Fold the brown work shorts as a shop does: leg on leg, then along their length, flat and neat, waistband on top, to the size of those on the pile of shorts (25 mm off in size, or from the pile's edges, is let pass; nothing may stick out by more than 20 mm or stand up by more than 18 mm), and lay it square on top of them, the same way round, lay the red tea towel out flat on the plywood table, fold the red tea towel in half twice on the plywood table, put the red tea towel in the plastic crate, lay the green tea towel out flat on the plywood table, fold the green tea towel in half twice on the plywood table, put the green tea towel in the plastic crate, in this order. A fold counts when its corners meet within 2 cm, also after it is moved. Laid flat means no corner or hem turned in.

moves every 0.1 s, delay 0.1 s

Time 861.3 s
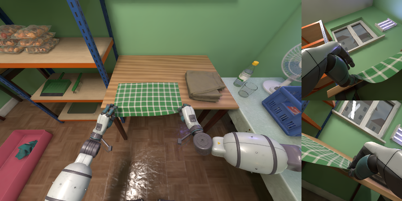C551 R550649345490572569496430572000t520552653i530563655m505561654e657584253 L442649345528531591489595471029t522470653i529421655m506421655e403641180 E500552

L500504499t500494500i500505500m500506500
L499504499t500494500i500505500m500506500
L499504499t500494500i500506500m500506500
L499503499t500494500i500506500m500506500
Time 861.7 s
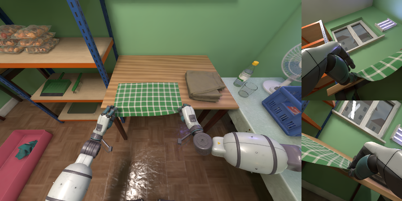C551 R550649345490572569496430572000t520552653i530563655m505561654e657584253 L441650344528531591489595471015t522463654i529427655m506429655e403642180 E500552

L500503499t500494500i501506500m500506500
L500503499t500494500i501506500m500506500
L500503499t500494499i500506499m500505499
Lt499494500i500505499
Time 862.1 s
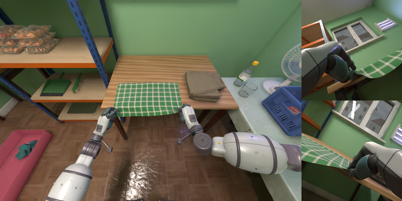C551 R550649345490572569496430572000t520552653i530563655m505561654e657584253 L441651344528531591489595471000t522456654i530434655m506436655e403642179 E500552

L500502500t499494500
Lt500493499
Lt501490497i499508497m500503499
Lt502477491i498517493m501507496
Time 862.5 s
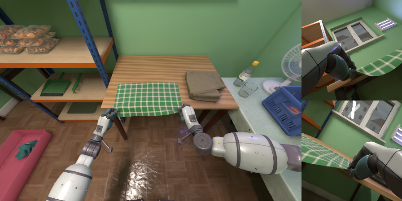C551 R550649345490572569496430572000t520552653i530563655m505561654e657584253 L441652344528531591489595471000t521453655i531435656m506439654e403642179 E500552

Lt504465484i498525488m501511494
Lt505461482i498528487m501512494
Lm501511494
hold
hold
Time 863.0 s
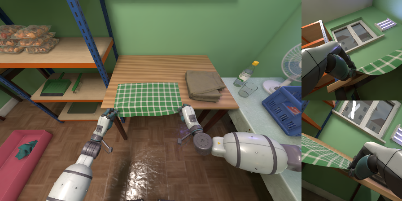C551 R550649345490572569496430572000t520552653i530563655m505561654e657584253 L441652344528531591489595471000t520451654i531437655m504442653e403642179 E500552

R501493500 L500492501498499500500
R503485501 L500483502497499500500
R505476503 L500473505496498500500
R506472504 L500470507495498500500
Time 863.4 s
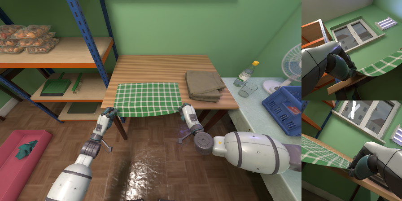C551 R550646345490572569496430572000t520552653i530563655m505561654e658583252 L441649344528533590490594469000t520451654i531437655m504442653e403641179 E500552

R505470506 L500467509494498500500
R503471508500499501500e506483501 L500469511494498501500
R502473511 L500470513495498501500
R501474515 L500472516495498500500
